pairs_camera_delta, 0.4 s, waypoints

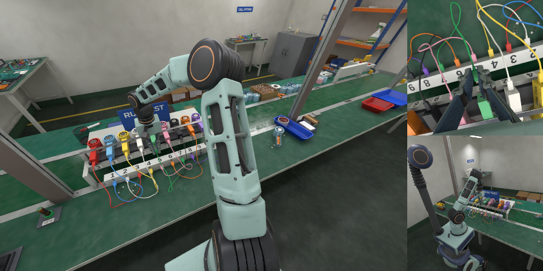R -233 69 738, -1 74 67, -92 26 -30, 11. Base. Camera 717, 0 -74 -67

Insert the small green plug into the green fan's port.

position x=-13 y=-14 z=+37 rotation rx=+0.9 ry=-0.9 rz=-0.3 grip=-11 | base forward=+0 left=+0 turn_left=+0.0
